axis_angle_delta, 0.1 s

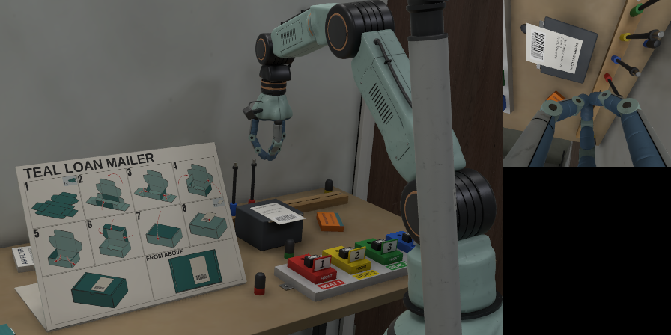R 477 -318 190, 0 -1 -100, 79 -62 0, 1, tips 0 -4 146, 9 6 146, -9 5 147. Base. Camera -342 1221 702, 47 -83 -30, -86 -50 5

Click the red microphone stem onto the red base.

position: 2.0 -1.0 0.1; gripper: 1.4; thumb: 0.0 -1.3 0.0; index: 0.6 0.3 0.0; middle: -0.7 0.5 -0.1
